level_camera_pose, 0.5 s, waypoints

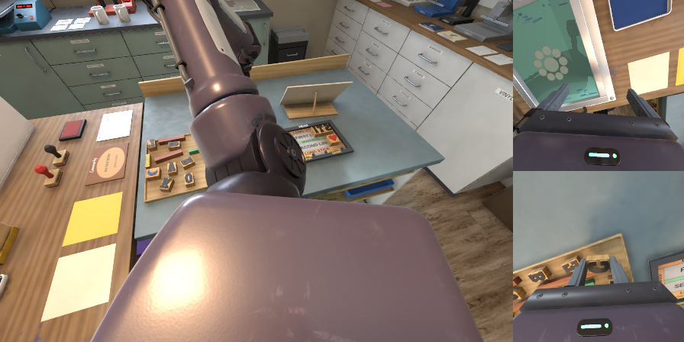R -53 500 631, -1 100 0, 100 1 3, 41. L -457 387 -107, 0 100 0, 9 0 100, 110. Base. Head -85 53. Camera 1423, 0 80 60, 100 0 0
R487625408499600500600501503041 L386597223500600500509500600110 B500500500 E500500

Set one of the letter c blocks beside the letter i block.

R519623403500600500559500581035 E501500
